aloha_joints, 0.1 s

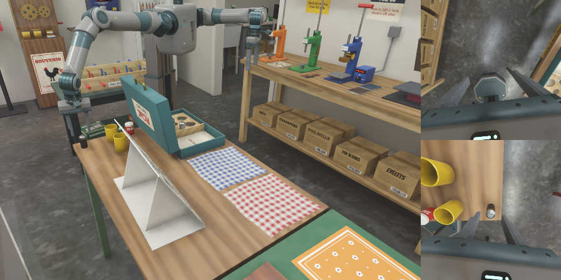R joints 39 106 -108 60 -37 55 -29, 37 -893 888, -13 11 -98, -64 -77 0, 62. L joints 95 4 -88 83 -86 93 -101, 595 -89 1093, 0 0 -100, 0 -100 0, 128. Torso joints 782. Base. Camera 1106 -1729 1526, -37 79 -48, 90 43 2
[1.653, 0.073, -1.536, 1.454, -1.495, 1.620, -1.757, 1.00, 0.686, 1.842, -1.890, 1.054, -0.648, 0.959, -0.511, 0.48, 0.782, 0.000, 0.000, 0.000]

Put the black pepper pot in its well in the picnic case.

[1.653, 0.073, -1.536, 1.454, -1.495, 1.620, -1.757, 1.00, 0.712, 1.784, -1.987, 1.021, -0.575, 0.908, -0.550, 0.48, 0.782, 0.000, 0.000, 0.000]
